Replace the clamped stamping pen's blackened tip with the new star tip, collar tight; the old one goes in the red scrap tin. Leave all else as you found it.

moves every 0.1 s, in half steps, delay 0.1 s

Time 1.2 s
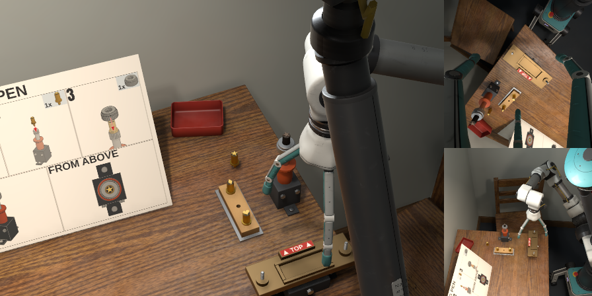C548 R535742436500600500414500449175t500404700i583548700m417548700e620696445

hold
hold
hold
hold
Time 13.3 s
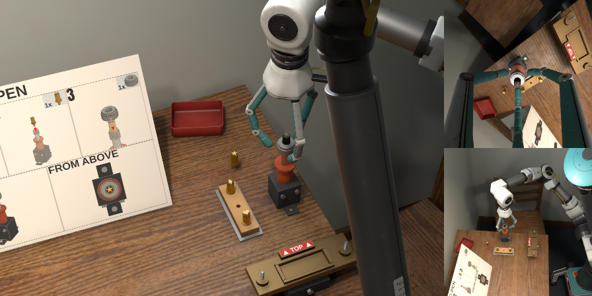C548 R523744475500600500413500451047t500470699i526515700m475515699e605691445

R500496497500624500500e497506505
R500498497500618500500
R498498499500584500500
R500496497
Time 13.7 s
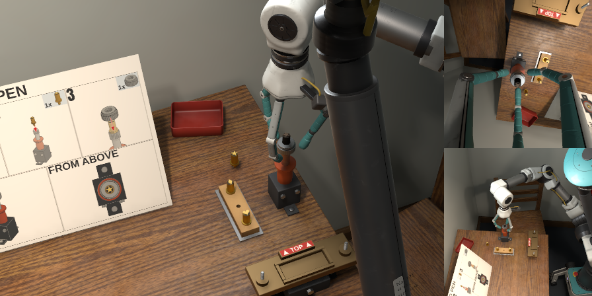C548 R523744475500600500400500508047t500470699i526515700m475515699e605691445

hold
hold
hold
Rt500502500i497498500m501499500
R500498497500498500500t500504500i496497500m503498500
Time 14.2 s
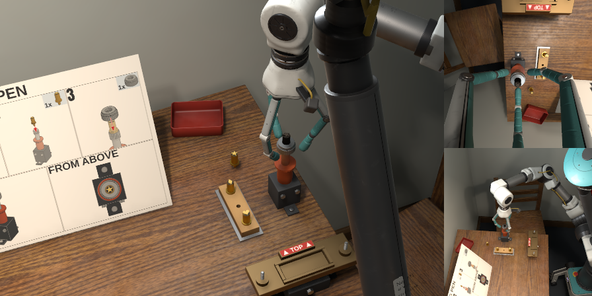C548 R523744475500600500401500514046t500471699i525515700m475515699e605691445

R500498497t500504500i496497500
R500498497500496500500t500504500i496498500m503498500
Rt500504500i495498500m503498500
Rt500504500i495498500m503498500
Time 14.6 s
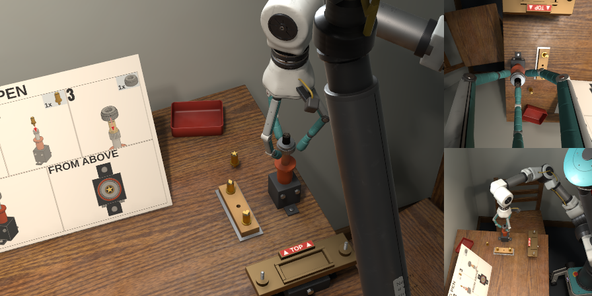C548 R523744475500600500401500512035t500476699i520511700m479512699e605691445

R500498497500498500500t500504500i496497500m503498500
R500498497500496500500t500499501i500500499m503498501
R500498497500492500500t500501500i499499499m500500501
R500498497500480500500t500505499i493496498m505497499
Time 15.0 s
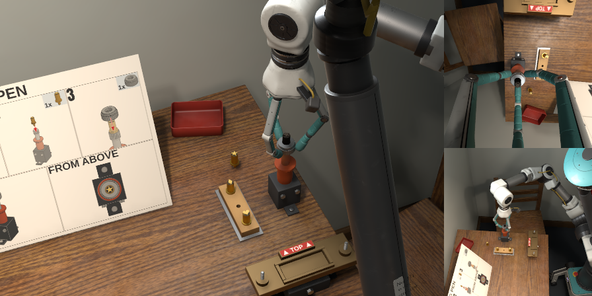C548 R523744475500600500400500510033t500477700i519511699m480511700e605691445

R500496497500446500500t500509497i488493497m509495496
R500496497500406500500t500505498i493495498m506497497
R500496497500380500500t500505499i493494498m507497498
R500496497502370501500t500506498i492493497m509497497
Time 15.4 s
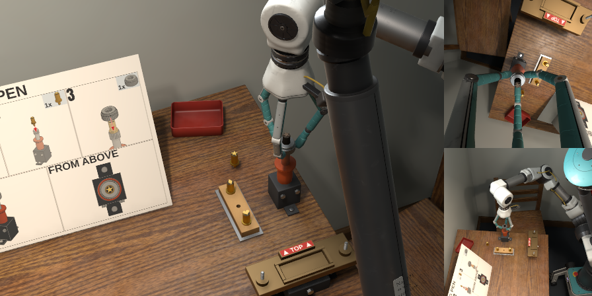C548 R523744475500600499407500464030t500478699i517511699m481510699e605694447

R500496497502368501500t500507498i491492497e496522517
R500496497502366501500
R498496496501366498500
R498496496501366498500
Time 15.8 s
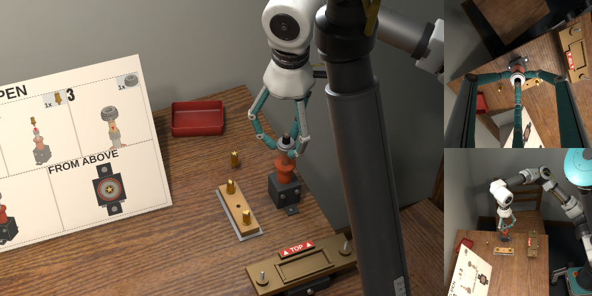C548 R523744475500600500461500408029t500479699i517511699m482510699e605698449

R498496496500366500500e494520513
R500496497500366500500t500507498i489491496m508496498
R500496497502366501500i490492496
R498496496502366501500
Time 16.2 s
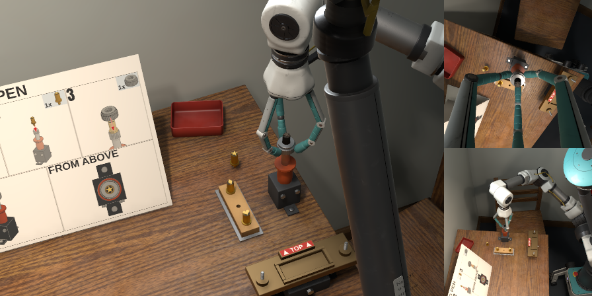C548 R523744475500600500549500413029t500479699i517511699m482510699e604701451

R498496496500366500500i489491496
R498496496500366500500t500508498i488490495m510495497e496516509
R498496496500366500500t500507499i490491496m508496498
R498496496500366500500t500508498i488490495m510495497
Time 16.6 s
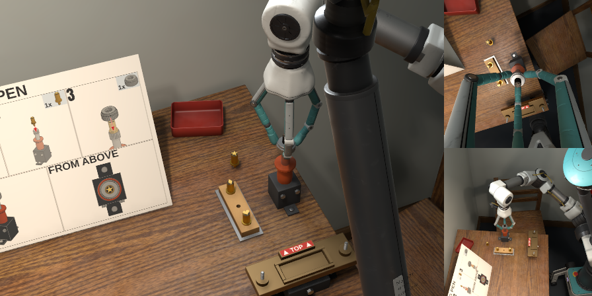C548 R523744475500600500594500466029t500479699i517511699m482510699e604703453

R498496496500366500500t500509498i487489495m511495497e500506503
R498496496500366500500t500510497i486489494m512494496
R499496494502366501500e498504503
R498498496500366500500t500506498i490491496m508497498e501498498
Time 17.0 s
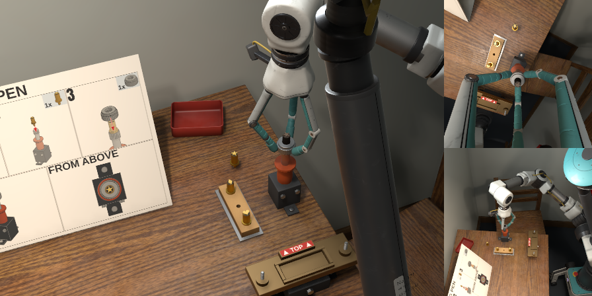C548 R523744475500600500589500545029t500479699i517511699m482511699e603704454

R498496496500366500500t500507498i489490495m509496497
R499496494500366500500t500506499i490491497m508496498e497508505
R499496494500366500500e495510507
R499496494500366500500t500507498i489490495m510495497e503500500
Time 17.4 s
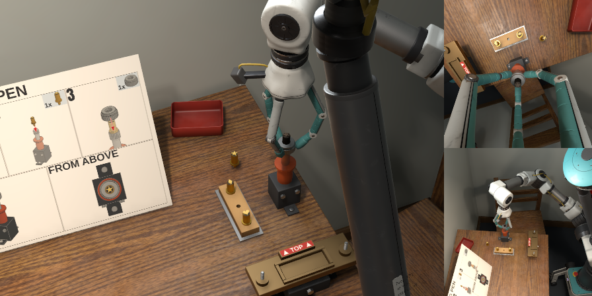C548 R523744475500600500529500596029t500479699i517511699m482511699e603704454

R499496494500366500500t500508498i487489495m511494497
R501496496500366500500t500509497i486488494m513493496e499508504
R500498497500366500500
R500496497500374500500m513494496
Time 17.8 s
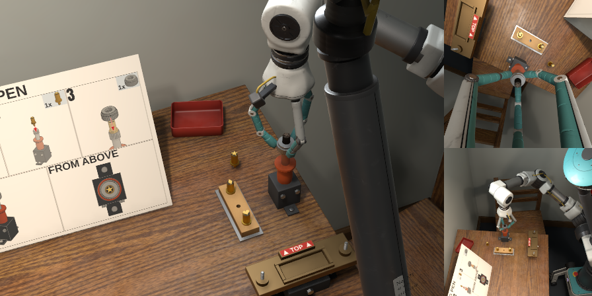C548 R523744475500600500442500582028t500479699i517510699m482510699e603705454

R500496497500410500500t500506498i491491496m508497497
Rt500506499
Rm508497498
hold
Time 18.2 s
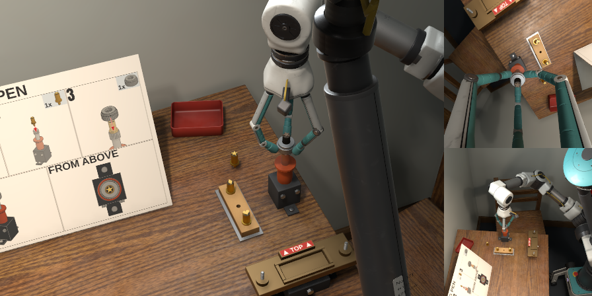C548 R523744475500600500421500562029t500478699i517510699m482510699e603706455

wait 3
R501496496
hold
hold
R501496496500502500500t500503499i495496498m504498499
R501496496500512500500t500499500i499500500m500499500
R501496496500550500500i501500500m499500500e502494497
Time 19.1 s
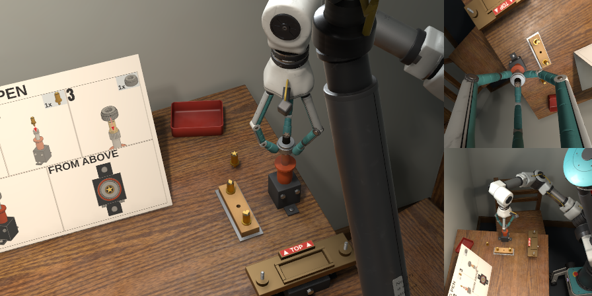C548 R523744475500600500424500565031t500478699i518511699m481511700e603706455

R500496497500590500500t500498500i501500500m499500500
R500496497500620500500t500498500i501501500m498500500
R500498497500630500500t500498500i501501500m498501500e502488494
R500498497500634500500
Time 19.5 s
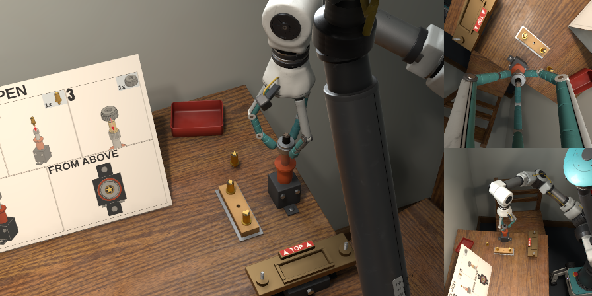C548 R523744475500600500474500597035t500476699i520511700m479512700e603704453

R501498496500634500500m500500499
R500498497500636500500i501501500e506488492
R500498497500636500500m500501500
R500496497500634500500i501501500m499501501e502482490
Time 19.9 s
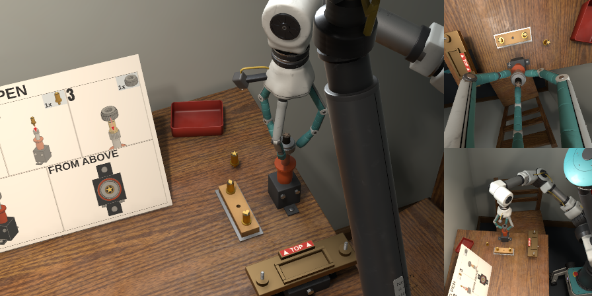C548 R523744475500600500561500579037t500475699i521512700m479512699e604701452

R499496494500634500500
R500498497500634500500t500499500
R500498497500636500500e502484490
R500498497500636500500
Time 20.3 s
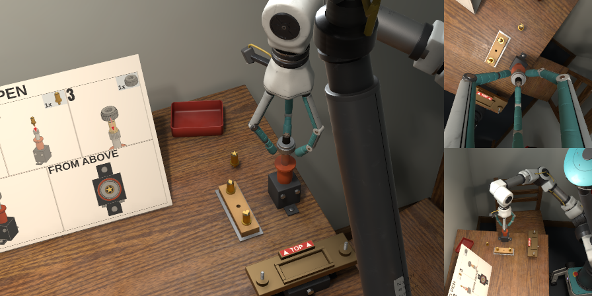C548 R523744475500600500598500520038t500475699i522513700m478513700e605698450

R500496497500634500500
R500496497501634498500e499482487
R500498497500634500500
R498496496500634500500
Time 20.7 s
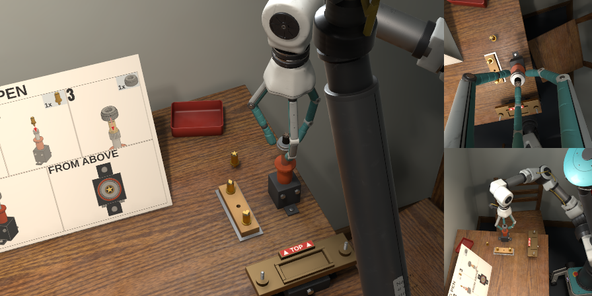C548 R523744475500600500581500442038t500474699i522513700m478513700e605694447

R498496496500634500500
R500498497501636498500e497496498
R500498497500636500500
R500498497500636500500e499506504
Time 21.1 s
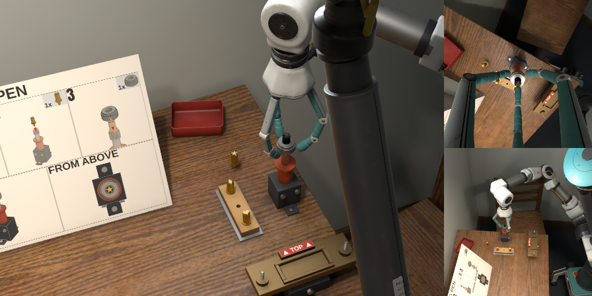C548 R523744475500600500503500400038t500474699i522513700m478513700e605692445

R500496497500634500500
R500498497500634500500e494508508
R500496497500634500500
R500498497500634500500e498504503
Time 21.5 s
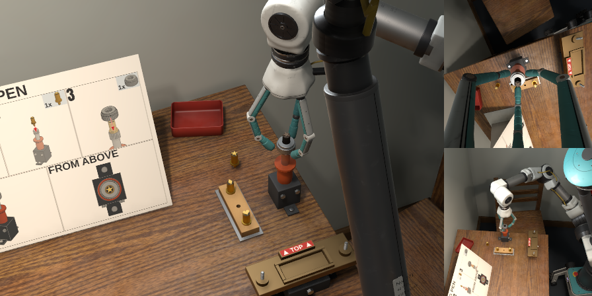C548 R523744475500600500429500429038t500474699i522513700m478513700e605692445

R500498497500634500500e495508507
R500498497500636500500
R500498497500628500500
R501496496500590500500
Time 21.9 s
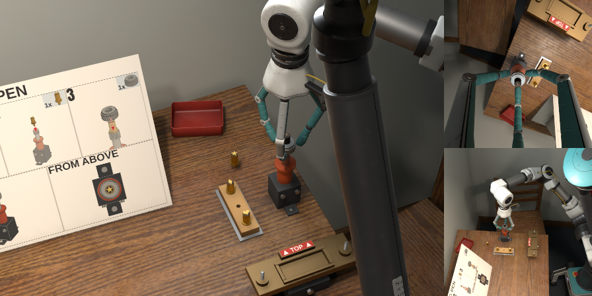C548 R523744475500600500400500492038t500474699i522513700m478513700e606691445

R499496494500546500500
hold
hold
hold
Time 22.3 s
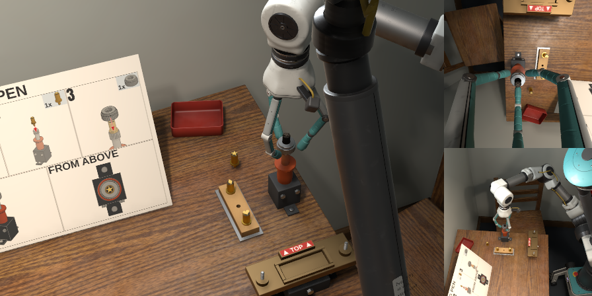C548 R523744475500600500401500513038t500474699i522513700m478513700e605690444

Rt500503500i497498500m503498500
R500498497500498500500t500505500i495497500m505497500
Rt500505500m505497500
R500498497500496500500t500505500i495497500m501499500
R500498497500492500500t500502500i497498499m504498499
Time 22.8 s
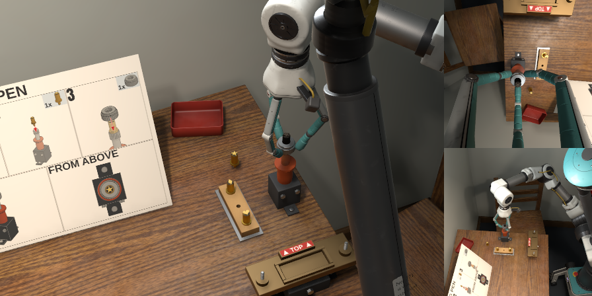C548 R523744475500600500401500512031t500478700i518511700m481511700e605691444

R500498497500480500500t500506498i492495497m509495497
R500498497500444500500t500508497i490494496m512493496
R500498497500406500500
R500496497500380500500m512495497
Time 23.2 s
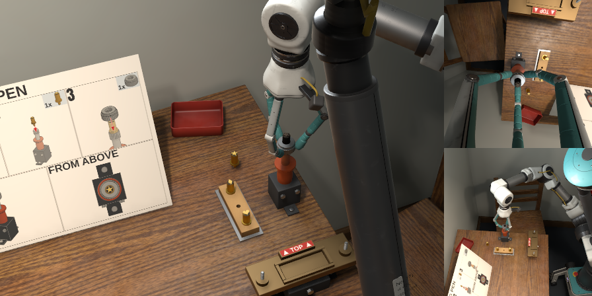C548 R523744475500600500400500491029t500479699i517511699m481510700e605692446

R500496497500370500500t500507498m512495496e496522517
R500496497501368498500
R498496496503366500500
R498496496502366501500
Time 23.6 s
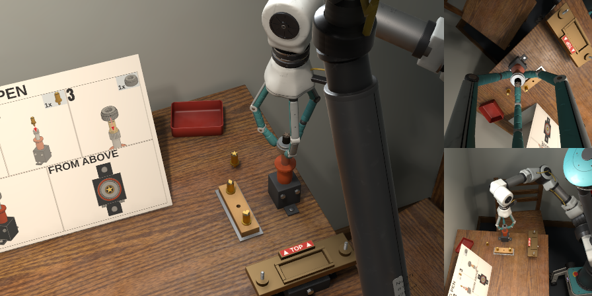C548 R523744475500600500435500424029t500479699i517510699m481510700e605696448

R500496497500366500500e494522515
R500496497500366500500
R498496496500366500500
R498496496500366500500
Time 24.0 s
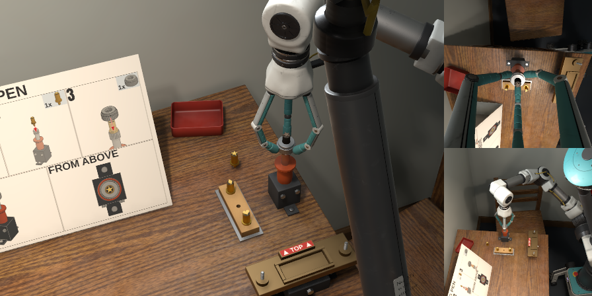C548 R523744475500600500511500401029t500479699i517510699m482510699e604699451

R498496496500366500500i491493497m511496497e494520513
R498496496500366500500
R499496494502366501500t500509498i488492496m512494497
R499498494502366501500t500507498i490494496m510495497
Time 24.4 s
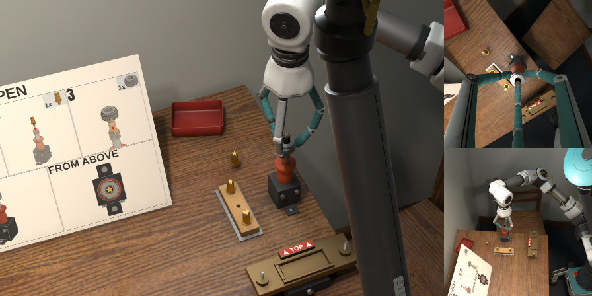C548 R523743475500600500580500439029t500479699i518510700m482511699e604702453

R501496496500366500500t500508498i488493496m510494497e498520510
R498496496500366500500t500507498i489494496m509495497e498506503
R498496496500366500500t500508498i488494496m510494497e501498498
R499496494500366500500t500509497i486492495m512493496
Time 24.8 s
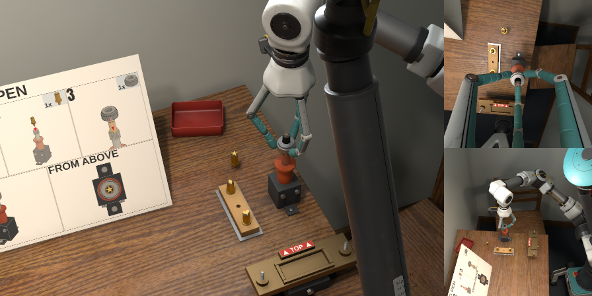C548 R523743475500600500599500516029t500479699i518510699m482511700e603704453

R499496494500366500500t500507498i490493497m510495497e500506503
R501496496500366500500t500508498i488493496m511494496e499502502
R501496496500366500500t500509498i487491496m513493496
R501496496500366500500t500506498i489493496m510495497e497508505
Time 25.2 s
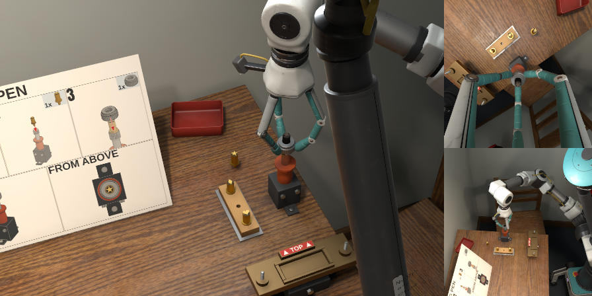C548 R523743475500600500548500588028t500480699i518510700m482511700e603703453

R500498497500366500500t500507498i488492496m511494496e500506503
R500496497500366500500t500506498i489493496m510494497e500500500
R501496496500366500500m510495497
R501496496500366500500e497514508
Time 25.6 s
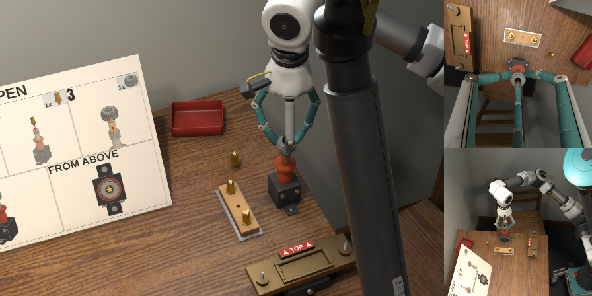C548 R523743475500600500479500598029t500479699i518510699m482511700e603704453

R500498497500374500500
R500496497500412500500
R500496497500454500500
hold
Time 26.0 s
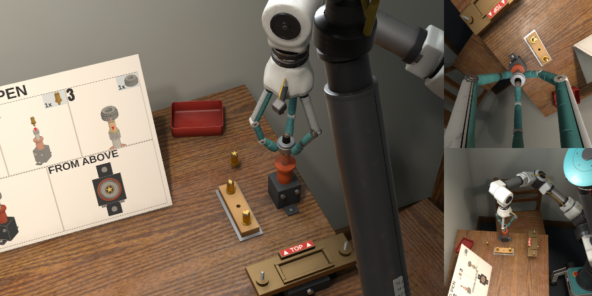C548 R523743475500600500422500563029t500479699i517510699m482511700e603706454

hold
hold
R500496497500502500500t500505499i493495498m508496498
R500496497500512500500t500502499i497498499m503499499
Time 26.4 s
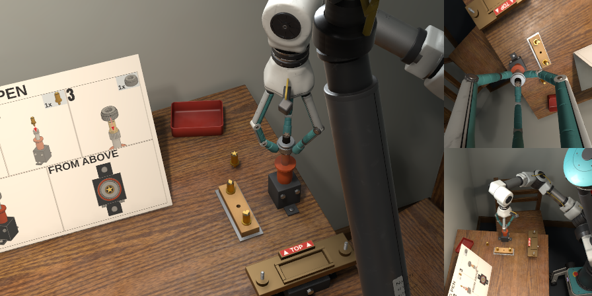C548 R523743475500600500421500562029t500479699i518510699m482511700e603706454

R500498497500550500500t500499500i501500500m499500500e502494497
R501498496500592500500t500499500i501501500m499501500
R501496496500622500500t500498500i501502500m498500500
R500498497500632500500t500498500i501502500m498501500e503486492
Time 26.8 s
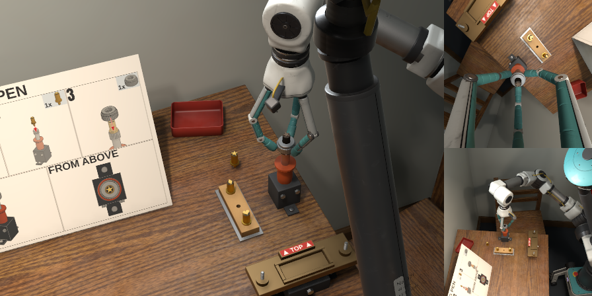C548 R523743475500600500465500594034t500477699i520512700m480512700e603704453

R498498499500634500500t500499500
R498496496500634500500i502501500m498501500
R501496496500634500500t500499500
R501498496500634500500e500486493
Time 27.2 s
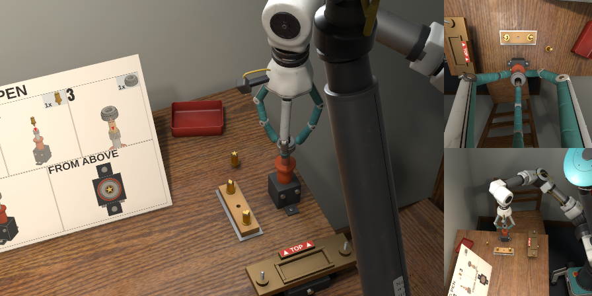C548 R523743475500600500535500594037t500476699i522513700m478513700e604701452

R500498497500636500500
R500496497500636500500
R498498496500636500500e502484490
R500498497500634500500
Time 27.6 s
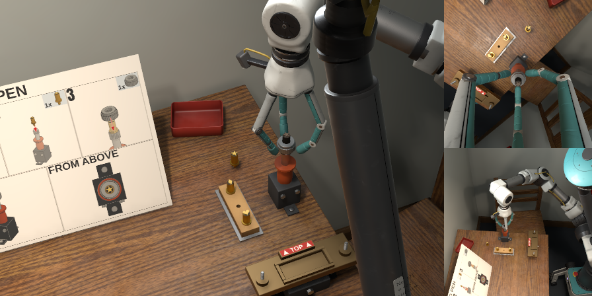C548 R523743475500600500592500539038t500475699i522513700m478513700e605698450

R501496496500634500500
R500496497500634500500e499480487
R500498497500636500500t500499501
R498498496501636498500
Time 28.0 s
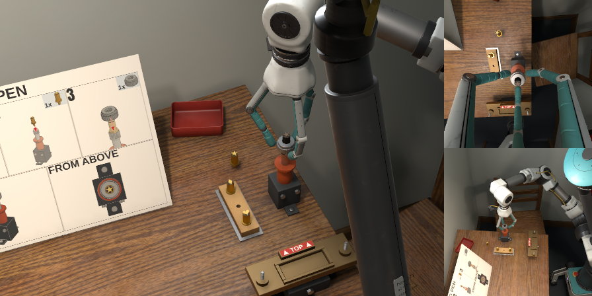C548 R523743475500600500591500459038t500475699i522513700m478513700e605694447

R498498496500634500500
R500498497500634500500
R500496497500634500500e498498499
R500496497500636500500e498504503
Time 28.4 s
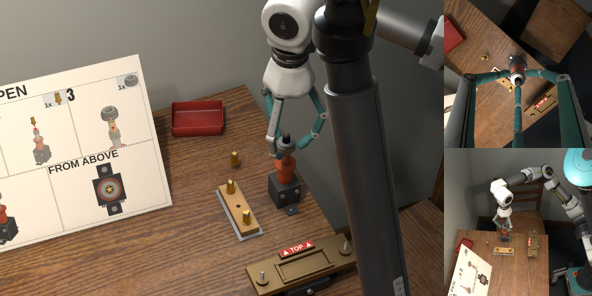C548 R523743475500600500533500406039t500474700i522513700m478513700e605691445

R500496497500636500500e498508506
R500498497500636500500
R500498497500634500500e498508506
R500496497500634500500
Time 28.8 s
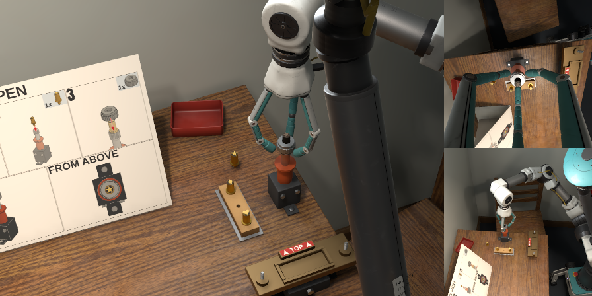C548 R523743475500600500444500417039t500474700i522513700m478513700e606691445

R500498497498634499500e497510508
R500498497500636500500
R498498496500636500500
R500496497500628500500
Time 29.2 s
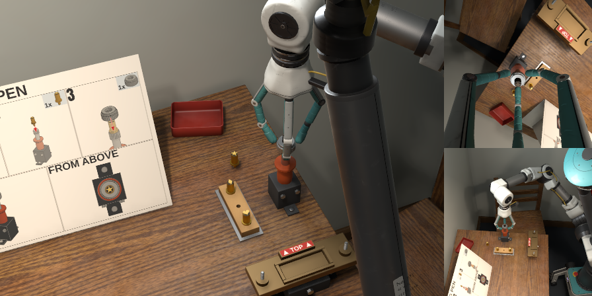C548 R523743475500600500401500484039t500474700i522513700m478513700e605691445

R500496497500590500500
hold
R500498497
hold
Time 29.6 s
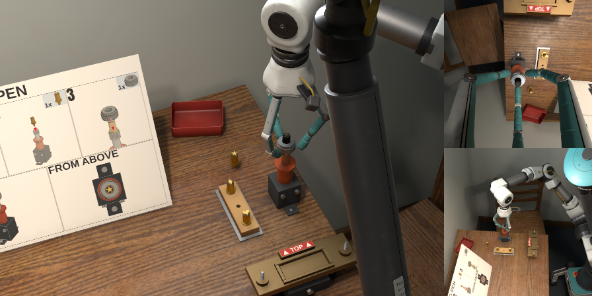C548 R523743475500600500401500513039t500474700i522513700m478513700e605689443

hold
Rt500504500i497498500m503498500
R500498497500498500500t500506500i495497500m505497500
Rt500506500m505497500
R500498497500496500500t500506500i495497500m505497500
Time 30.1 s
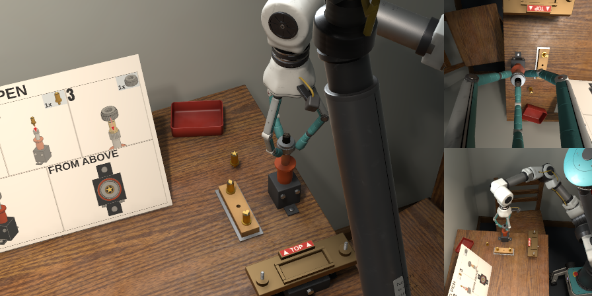C548 R523743475500600500401500512031t500479700i519511700m481511700e605689444

R498498496500492500500t500504498i495497498m505497498
R498498496500480500500t500508497i490494496m510494496
R498498496500446500500t500512495i486491494m515492494
R500496497500406500500m516493494
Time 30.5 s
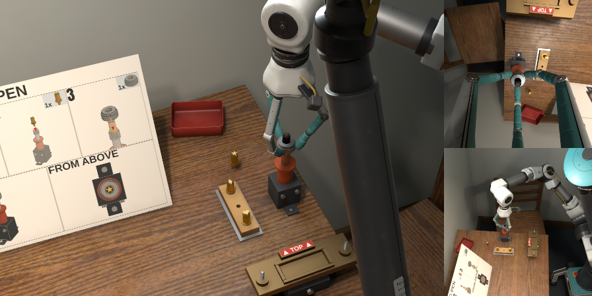C548 R523743475500600500400500492028t500480699i517510699m481510699e605690444

R500496497500380500500m516493495
R500496497500370500500t500512497
R498496496500368500500m515493495e493522517
R498496496500366500500
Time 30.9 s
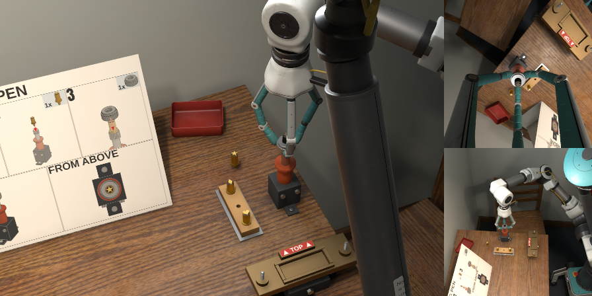C548 R523743475500600499435500424028t500480699i517510699m482510699e605695447

R499496494502366501500
R499496494502366501500
R499496494502366501500e497522515
R498496496501366498500
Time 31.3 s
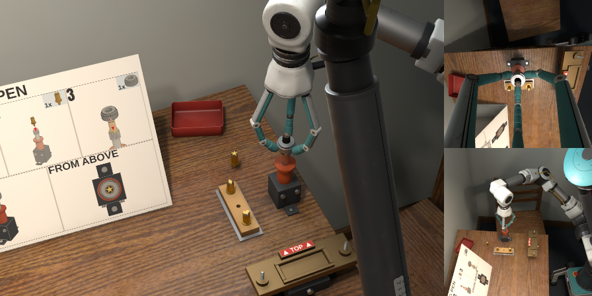C548 R523743475500600500500500400028t500480699i517510699m482510699e605698450

R498496496501366498500
R498496496500366500500
R501496496500366500500e496520512
R501496496500366500500
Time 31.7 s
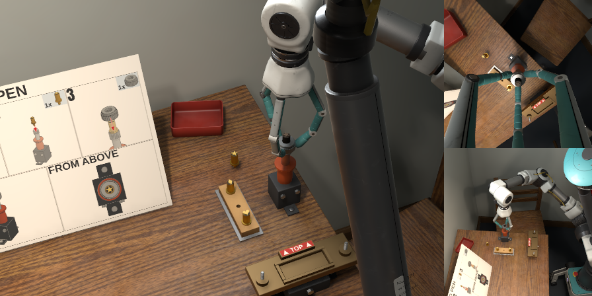C548 R523743475500600500572500431028t500480699i518510699m482510699e604701452

R499496494500366500500
R501496496500366500500
R501496496500366500500e496516509
R501496496500366500500e499502502
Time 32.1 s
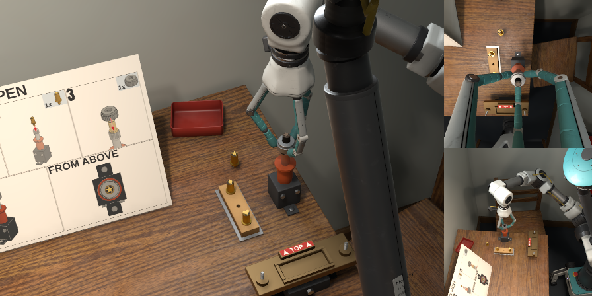C548 R523743475500600500599500515028t500480699i518510699m483511699e603704453

R501496496500366500500e500500500
R501496496500366500500
R500496497500366500500e502504501
R500496497500366500500e500500500
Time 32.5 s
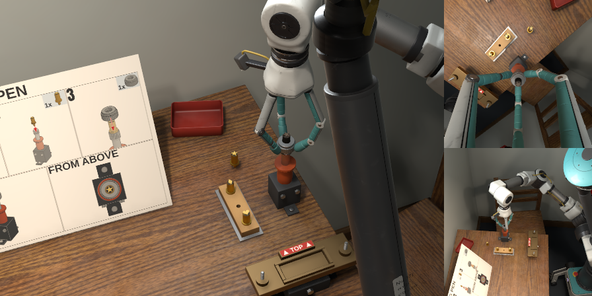C548 R523743475500600500565500576028t500480699i518510699m483511699e603704453

R500496497500368500500
R500496497500366500500e498512506
R500496497500366500500e502504501
R500496497500366500500e501498498
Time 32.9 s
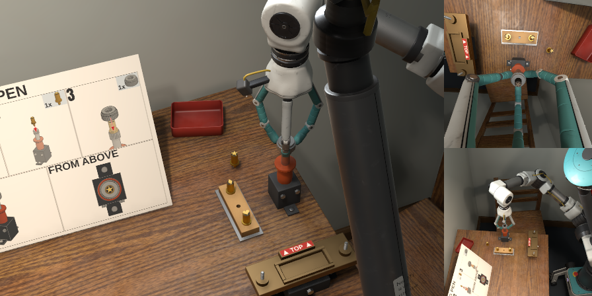C548 R523743475500600500490500599028t500480699i518510699m482511699e603704453

R500496497500366500500
R500496497500374500500
R500496497500412500500
R500496497500454500500
